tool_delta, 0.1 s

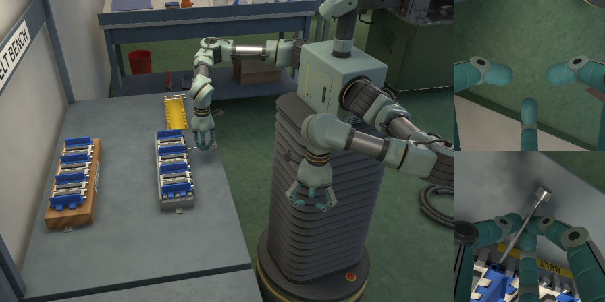R -97 888 1276, 0 100 0, 18 0 -98, 3, tips 0 -17 146, 6 1 147, -6 2 148. L 220 751 803, 0 100 0, 26 1 97, 36, tips 0 26 132, 23 -13 132, -22 -13 132. Base. Camera 942, -1 58 81, 100 1 0

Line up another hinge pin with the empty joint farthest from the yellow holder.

R498499501500499500497t500503499i492498496m509496496 L500500500500500500499t500501500i500500500m500500500 B500500500
